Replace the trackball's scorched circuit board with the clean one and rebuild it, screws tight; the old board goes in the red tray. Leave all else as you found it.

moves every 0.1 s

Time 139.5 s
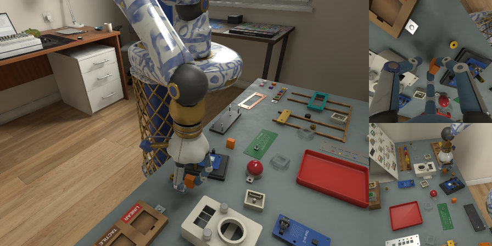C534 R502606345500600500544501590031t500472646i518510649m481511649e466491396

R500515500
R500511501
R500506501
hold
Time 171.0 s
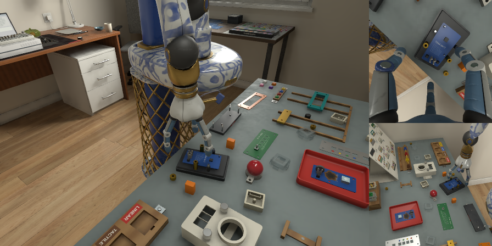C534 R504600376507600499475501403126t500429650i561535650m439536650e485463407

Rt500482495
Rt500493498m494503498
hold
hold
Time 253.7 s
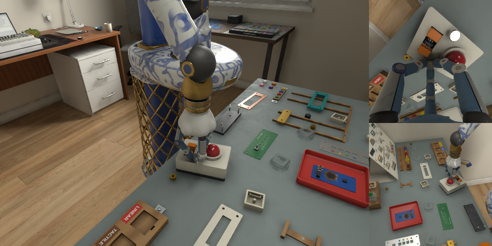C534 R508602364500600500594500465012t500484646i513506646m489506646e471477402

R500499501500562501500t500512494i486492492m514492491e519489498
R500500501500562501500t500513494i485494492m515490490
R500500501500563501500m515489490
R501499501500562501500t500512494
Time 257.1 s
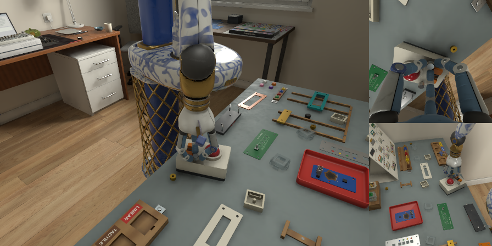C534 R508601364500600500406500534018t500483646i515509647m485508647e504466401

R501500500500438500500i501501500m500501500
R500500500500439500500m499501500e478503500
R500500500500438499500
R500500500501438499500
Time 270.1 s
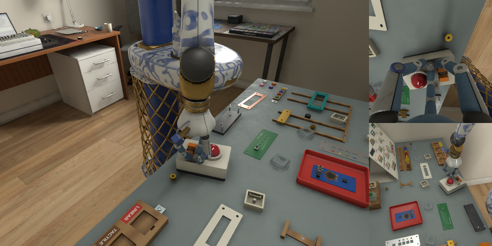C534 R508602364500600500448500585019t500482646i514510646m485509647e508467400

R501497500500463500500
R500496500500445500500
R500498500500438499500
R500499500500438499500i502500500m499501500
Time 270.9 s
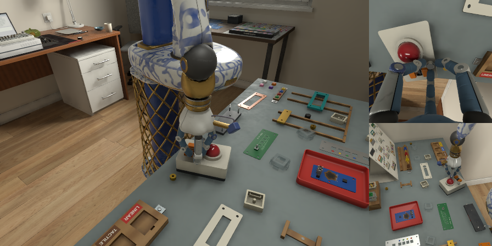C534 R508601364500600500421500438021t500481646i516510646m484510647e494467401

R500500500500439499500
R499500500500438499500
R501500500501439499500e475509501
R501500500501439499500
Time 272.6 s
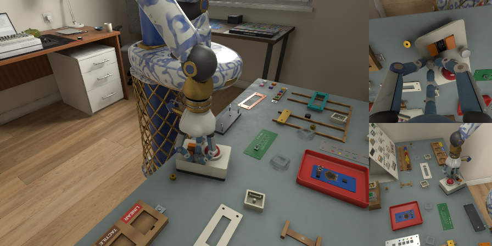C534 R508602364500600500595500532022t500481646i517509647m484510647e466482402

hold
Rt500504500i495497500m504497500
Rt500499500i500501500m505497500
hold
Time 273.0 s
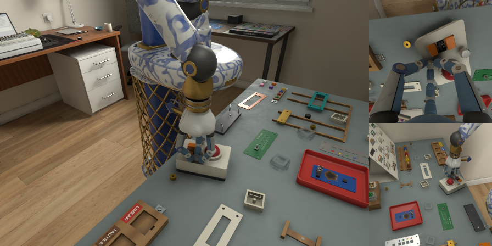C534 R508602364500600500595500532015t500483647i514508647m488507647e466482402

Rt500501500i498499499m501500500
Rt500507497i492495496m506497496
Rt500510496i487492494m510494493
R500500500500514500500t500510495i487492493m512493492
R500500500500537500500m511494494
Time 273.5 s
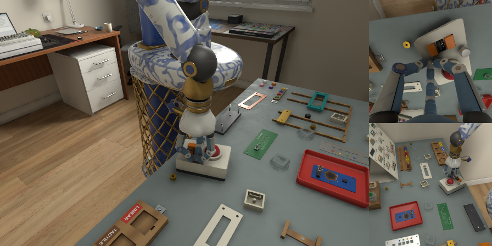C534 R508602364500600500597500525012t500484646i512508646m490506646e466481402

R500500500500555500500e513490498
R500500501500561501500t500511495i487492492m512493493
R500500501500561501500t500512495i485491492m513492492e517488498
R500500501500563501500t500513494i483492490m515490490
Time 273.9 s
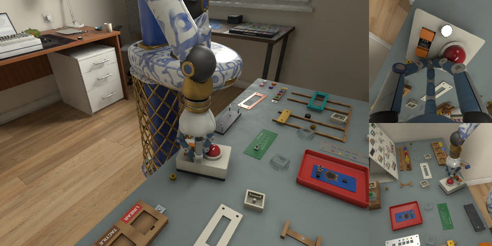C534 R508602364500600500589500455012t500484646i513506646m490507646e472476401

R500501501500563501500
R501500501500562501500e523489498
R501500501500562501500i485490491
R501500500500562501500m515491491e522491499
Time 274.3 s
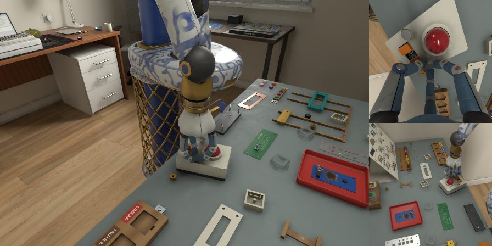C534 R508602364500600500520500402012t500484646i511508646m489506646e482472401

R501500500500562501500
R502499500499562501500
R502500500499562501500e522493499
R502500499500561500500
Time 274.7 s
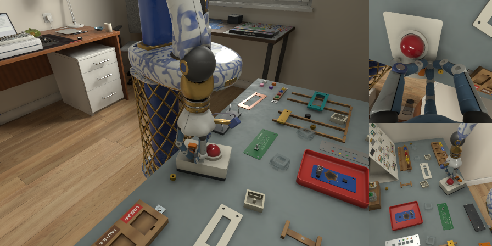C534 R508602364500600500427500432012t500484646i511508646m489506646e491469400

R501500500500562500500
R501500499500562501500
R501500499500562501500
R500500499499562501500
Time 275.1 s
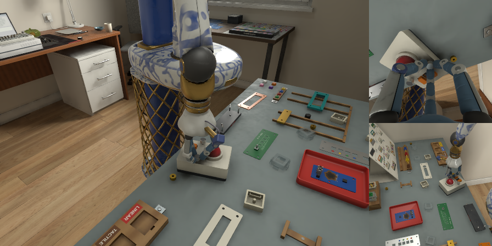C534 R508602364500600500401500514012t500484646i511508646m489506646e500467400

R500500499499562501500e519498499
R500500499500562501500
R499500499500549500500
R500500499500525500500t499513493i483493490m512487490
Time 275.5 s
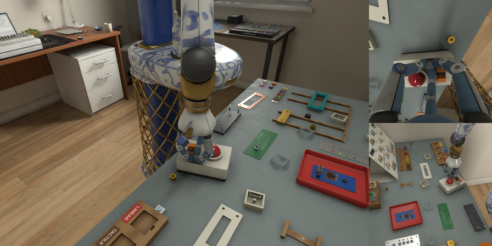C534 R508602364500600500439500579012t500484646i513505646m491509646e507467400

Ri482495490m511485490
Ri481497490
R499500500
Rt500507497i490498496m506493496
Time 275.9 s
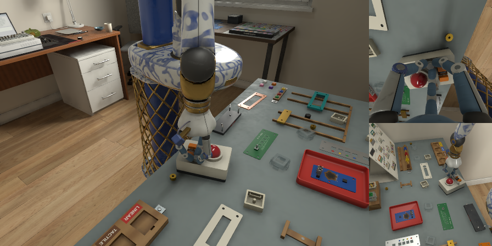C534 R508602364500600500449500586012t500485646i514504646m492509646e508467400

Rt500500501i500499500m501500500
Rt500499500i501500500m499500500
Rt500499500i501501500m498500500
Rt500498499i501501500m498500500
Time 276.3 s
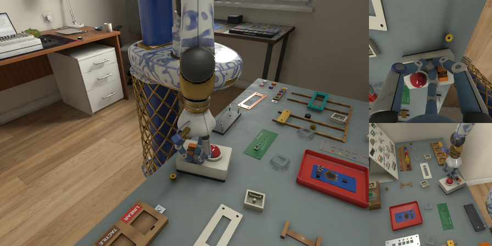C534 R508602364500600500449500586016t500483647i516504647m490511646e508467400

Ri501501500
Rt500498499
Rt500499500i502502500m498501500
R501499500500488500500t500501500i501503500m496500500
R501497500500465500500t500501501i500503500m495499500
R500496500500449500500
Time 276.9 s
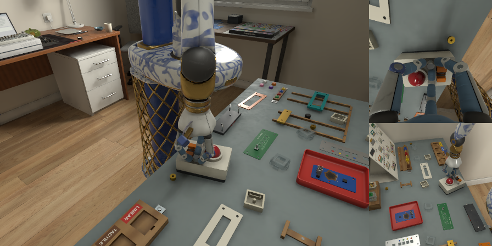C534 R508602364500600500438500579020t500481646i517507647m487511646e506466400

R500498499500444500500i500502500e480500502
R500499499500443499500t500499500i500501500
R500499499500443499500
R500499500500443499500
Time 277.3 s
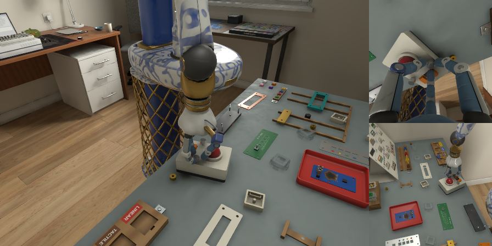C534 R508601364500600500400500498022t500481647i517509647m484510647e498467401

R501500499501443500500
R501501499501443500500
R501503499500443499500e477508499
R500503500500455499500
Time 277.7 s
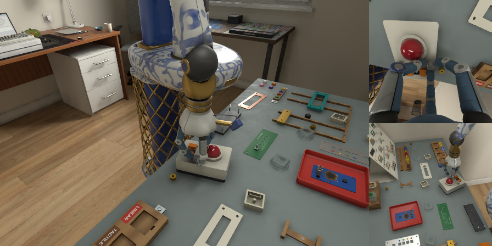C534 R509602363500600500435500424022t500481646i517509647m484510647e490469400

R500502500500477499500
hold
hold
hold
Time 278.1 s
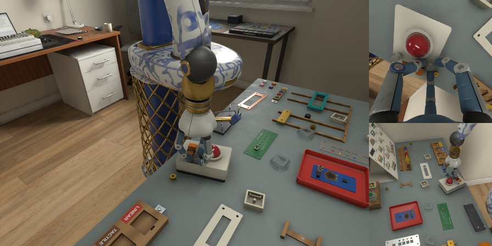C534 R509602363500600500451500413022t500481646i517509647m484510647e488470400

Rt500505500i495498500m504497500
hold
Rt500505500i495498500m500499500
Ri495497500
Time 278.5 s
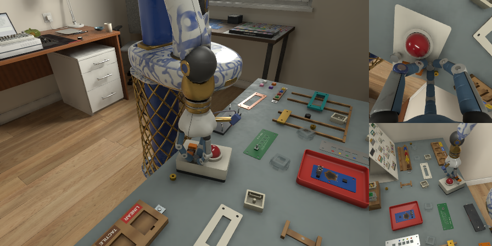C534 R509602363501600500451500413015t500485647i512507647m484509647e488470400

Rt500500499i495497500
Rt500501499i499499499m502499499
Rt500506497i494496496m509495496
Rt500511496i489494493m514492493
R500500500500512501500i489494493
R500500500500535501500i489494493
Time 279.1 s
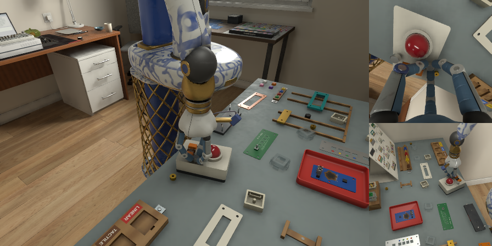C534 R509602363500600500446500416012t500487646i511506646m486509647e489470400

R500500500500551500500i488494493m512491493
R500500500500557500500i487496493m511489493e517496499
R500500500500557501500t500509495i485498493m510486493
R500500501500558501500t500509495i484499493m509484493
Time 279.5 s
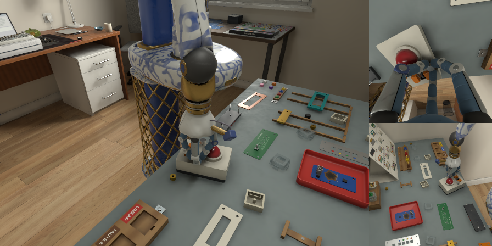C534 R509603363500600500402500479011t500488646i511501645m490514646e497468400

R500500502500545501500t500511494i483501492m508481492
R500499502500523500500t500511494i482503492m507477491
Ri484505493m506475491
Ri484506494
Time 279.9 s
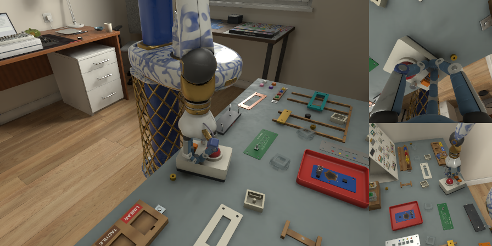C534 R508603363500600500402500520009t500489645i509499644m491515646e501468400

Ri485507494
R501499501500500500500t500506497i493501497m504487496
Rt500499500i500499500m501500500
Ri501500500m499500500
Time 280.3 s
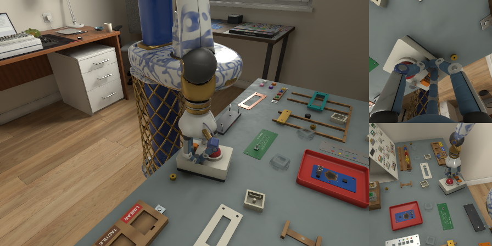C534 R508603363500600500402500520010t500488646i509499644m491516646e501467400

Rt500499500i501501500m498500500
Rt500498500i501502500m497500500
Rt500497500i502503500m497500500
Rt500497500i503503500m496500500
hold
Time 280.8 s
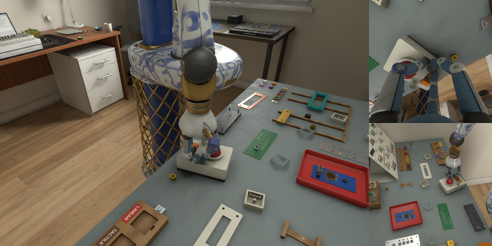C534 R509602363500600500402500520017t500484646i512501645m488517646e501467400

hold
Rt500499500i503503500m499499500
hold
hold
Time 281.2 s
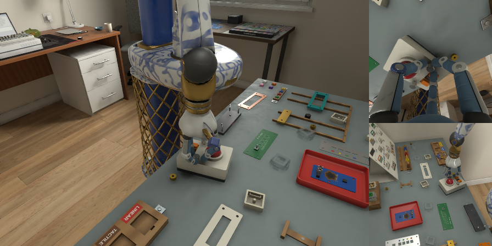C534 R509602363500600500402500520019t500483646i514503645m486517646e501467400

Rt500499500i501503501m499496500
Rt500498501i501504502m499495501
Rm499496501
Rm499496501
